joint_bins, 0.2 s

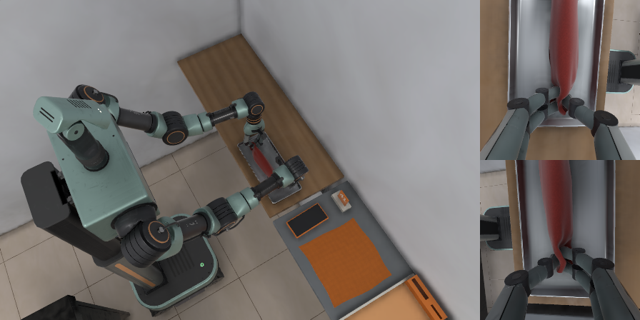R joints 36 -8 55 6 -96 6, 578 -116 35, -9 21 -97, 100 0 -9, 0, tips 0 -7 146, 12 7 146, -12 7 147. L joints 38 -11 53 4 -95 8, 581 85 40, -9 -22 -97, -100 0 9, 0, tips 0 10 146, 12 -6 147, -12 -6 146. Torso joints 826. Base. Camera 196 -561 1493, 18 38 -91, 87 -48 -3

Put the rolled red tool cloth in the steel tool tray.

128 128 129 128 128 128 0 128 128 128 128 128 128 128 128 128 125 128 129 128 129 127 0 128 128 128 128 128 128 128 128 128 128 128 128 128
